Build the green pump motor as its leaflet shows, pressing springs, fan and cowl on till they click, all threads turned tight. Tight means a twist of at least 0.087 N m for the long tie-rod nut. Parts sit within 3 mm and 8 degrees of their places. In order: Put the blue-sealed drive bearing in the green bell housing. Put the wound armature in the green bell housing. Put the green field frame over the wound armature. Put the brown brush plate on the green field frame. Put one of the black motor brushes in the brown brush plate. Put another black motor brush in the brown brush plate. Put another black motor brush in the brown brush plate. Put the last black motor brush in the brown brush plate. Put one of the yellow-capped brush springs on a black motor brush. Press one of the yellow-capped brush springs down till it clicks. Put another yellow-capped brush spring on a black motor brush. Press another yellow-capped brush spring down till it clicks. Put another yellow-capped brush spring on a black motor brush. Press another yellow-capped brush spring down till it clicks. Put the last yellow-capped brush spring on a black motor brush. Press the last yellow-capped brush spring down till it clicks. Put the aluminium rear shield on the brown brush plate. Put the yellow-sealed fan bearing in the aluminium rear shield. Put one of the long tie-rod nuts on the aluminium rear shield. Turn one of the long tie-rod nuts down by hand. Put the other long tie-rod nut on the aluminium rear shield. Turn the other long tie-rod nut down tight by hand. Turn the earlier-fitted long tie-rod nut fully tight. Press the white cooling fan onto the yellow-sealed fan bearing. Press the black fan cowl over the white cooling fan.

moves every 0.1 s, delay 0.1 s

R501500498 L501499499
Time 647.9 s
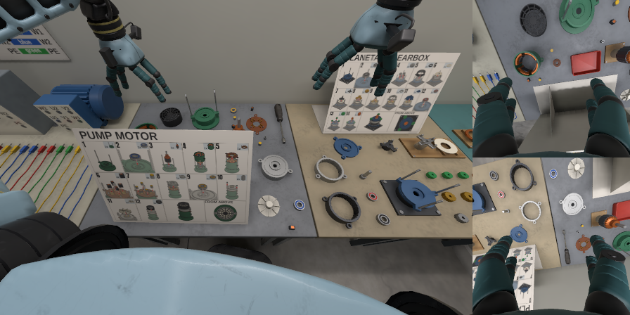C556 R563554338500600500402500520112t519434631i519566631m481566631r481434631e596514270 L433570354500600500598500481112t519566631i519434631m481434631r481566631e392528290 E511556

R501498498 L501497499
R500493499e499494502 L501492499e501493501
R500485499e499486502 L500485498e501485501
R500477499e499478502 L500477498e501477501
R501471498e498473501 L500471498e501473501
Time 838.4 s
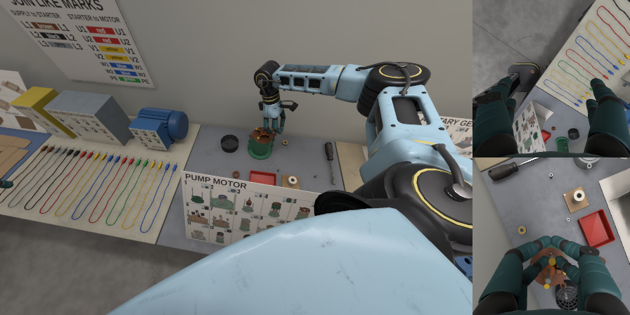C557 R541626365530594482447501415000t518493630i519507630m481514631r481489632e580554325 L376583271500600500457500590112t519566631i519434631m481434631r481566631e378542195 E474557

R502523500501500500500
R501516499
R501511499
R501507499
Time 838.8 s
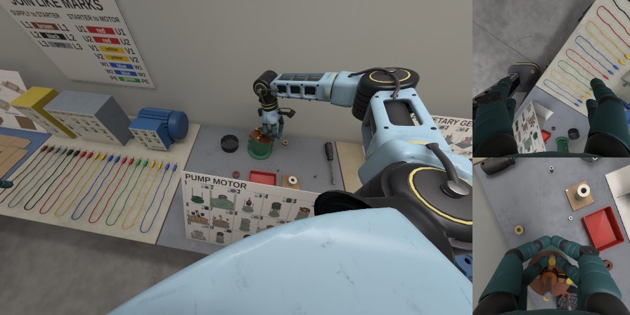C557 R541634365530594482447501415000t518493630i519507630m481514631r481489632e578556325 L376583271500600500457500590112t519566631i519434631m481434631r481566631e378542195 E474557

R501506499
R500507499
R500507499
R500505499
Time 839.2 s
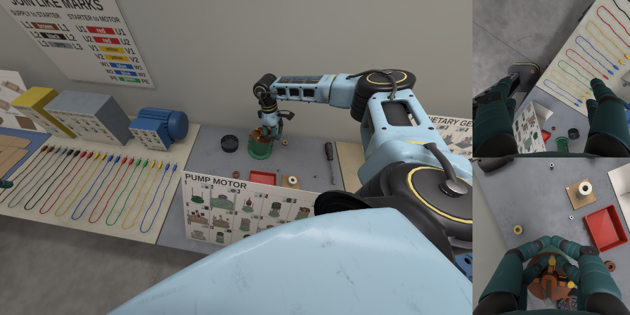C557 R541636365530594483447501415000t518493630i519507630m481514631r481489632e578557326 L376583271500600500457500590112t519566631i519434631m481434631r481566631e378542195 E474557

hold
hold
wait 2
Rt500499500i500501500m500496499r500503498
Rt500493500i500506500m500501499r500498499
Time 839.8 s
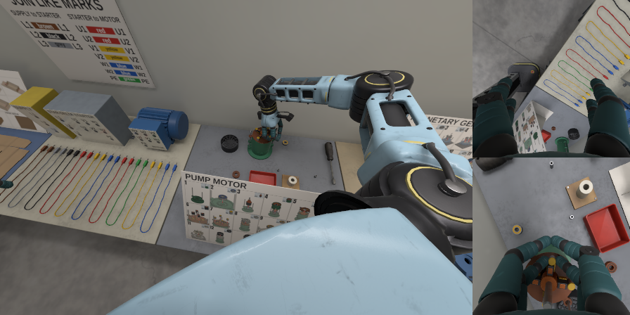C557 R541637365530594483447501415000t518493630i519507630m481514631r481489632e577558326 L376583271500600500457500590112t519566631i519434631m481434631r481566631e378542195 E474557

Rt500490501i500510501m500504500r500494500
Ri500509501r500494500
Rm500503500
R501500499i500503500
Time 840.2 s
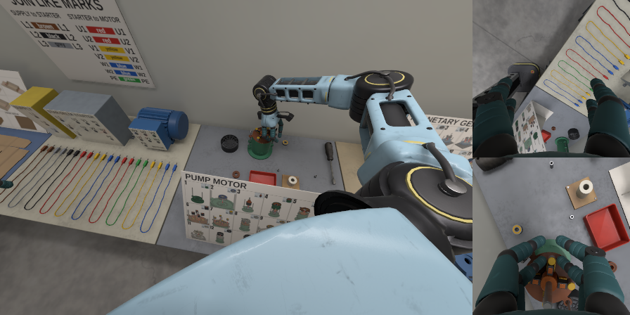C557 R541637365530594483447501415016t518484631i519515631m481517631r481484631e578558326 L376583271500600500457500590112t519566631i519434631m481434631r481566631e378542195 E474557

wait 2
R500496499
R500491499
R500488499
R501489498
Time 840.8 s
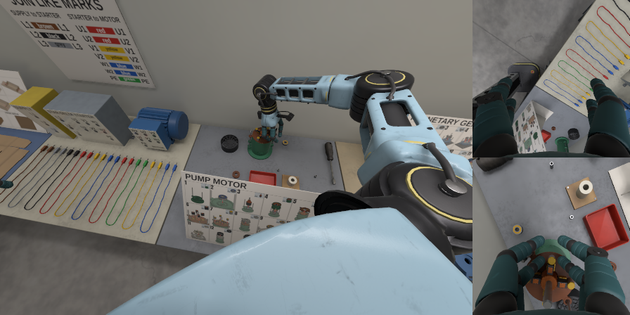C557 R541636365530594483447501415018t518483631i519517631m481518631r481482631e578558326 L376583271500600500457500590112t519566631i519434631m481434631r481566631e378542195 E474557

R501493498
hold
hold
hold
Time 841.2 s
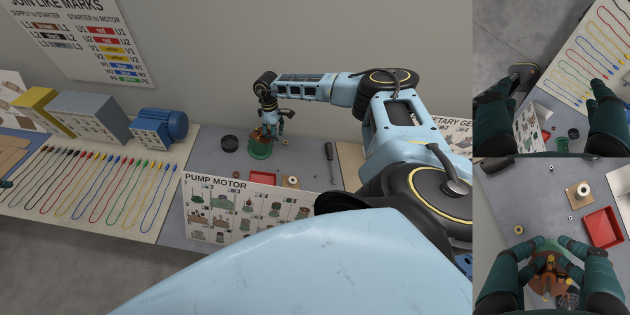C557 R541633365530594483447501415018t518483631i519517631m481518631r481482631e579557325 L376583271500600500457500590112t519566631i519434631m481434631r481566631e378542195 E474557

Rt500506500i500495500m500495500r500506500
hold
Rt500506500i500495500m500495500r500506500
Rt500506500i500495500m500495500r500506500
Rt500506500i500495500m500495500r500506500
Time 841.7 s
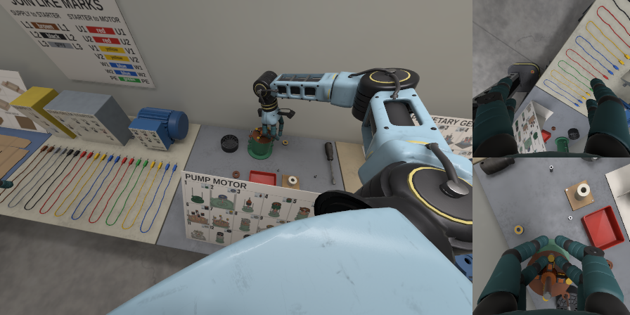C557 R541633365530594483447501415007t518489631i519513631m481513631r481488631e579557325 L376583271500600500457500590112t519566631i519434631m481434631r481566631e378542195 E474557

Rt500506500i500495500m500495500r500506500
Ri500495500m500495500r500505500
R501501499i500495500m500495500
R501502499t500506497i500492497m500493497r500508497
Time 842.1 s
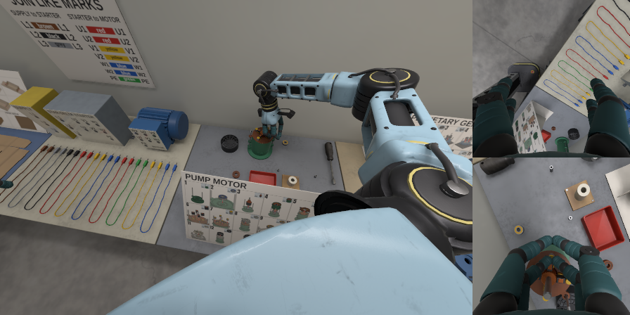C557 R541633365530594483447501415000t518495632i519508632m481508631r481494632e579557325 L376583271500600500457500590112t519566631i519434631m481434631r481566631e378542195 E474557

R501504499t500504498i500495498m500496498r500506498
R500504499r500505498
R500503499i500495497m500495498r500505497
Rr500505497
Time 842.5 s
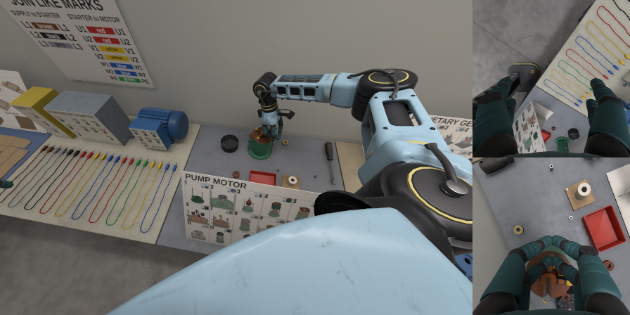C557 R541634365530594483447501415000t518495631i519508632m481507631r481495632e578557326 L376583271500600500457500590112t519566631i519434631m481434631r481566631e378542195 E474557

Rt500505498r500506497
hold
Rr500506498
Rt500504498
R501504500
